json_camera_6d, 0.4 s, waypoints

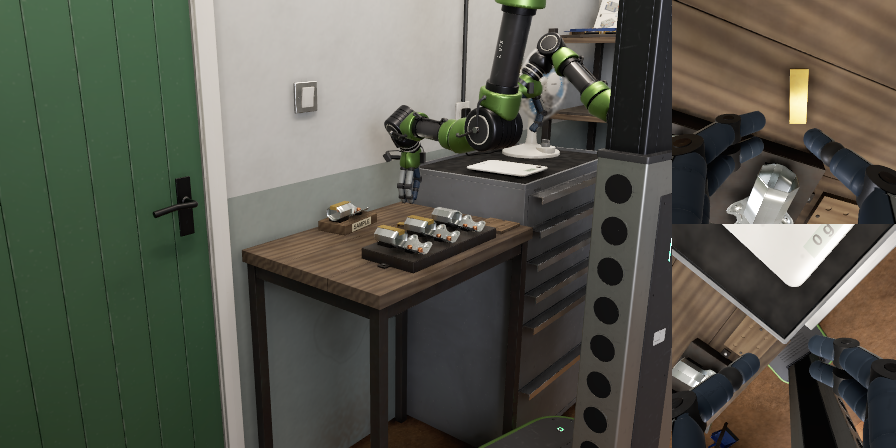R 564 -292 1940, 2 96 28, 100 -3 3, 39, tips 0 -29 145, 12 28 146, -12 28 146. L 221 -81 1902, 2 96 27, 49 -25 84, 31, tips 0 25 146, 12 -23 147, -12 -24 147. Base. Camera 558, -2 -96 -28
{"right": {"position": [0.564, -0.292, 1.940], "rotation": [-0.042, -0.275, 0.961, 0.999, -0.032, 0.035], "gripper": 0.039, "thumb": [0.000, -0.029, 0.145], "index": [0.012, 0.028, 0.146], "middle": [-0.012, 0.028, 0.146]}, "left": {"position": [0.221, -0.081, 1.902], "rotation": [-0.874, -0.114, 0.473, 0.486, -0.248, 0.838], "gripper": 0.031, "thumb": [0.000, 0.025, 0.146], "index": [0.012, -0.023, 0.147], "middle": [-0.012, -0.024, 0.147]}, "base": [0.000, 0.000, 0.000]}

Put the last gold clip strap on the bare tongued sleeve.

{"right": {"position": [0.564, -0.292, 1.941], "rotation": [-0.042, -0.274, 0.961, 0.999, -0.032, 0.035], "gripper": 0.039, "thumb": [0.000, -0.029, 0.145], "index": [0.012, 0.027, 0.147], "middle": [-0.012, 0.027, 0.146]}, "left": {"position": [0.222, -0.005, 1.945], "rotation": [-0.919, -0.088, 0.384, 0.393, -0.267, 0.880], "gripper": 0.032, "thumb": [0.000, 0.026, 0.146], "index": [0.012, -0.024, 0.147], "middle": [-0.012, -0.024, 0.147]}, "base": [0.000, 0.000, 0.000]}
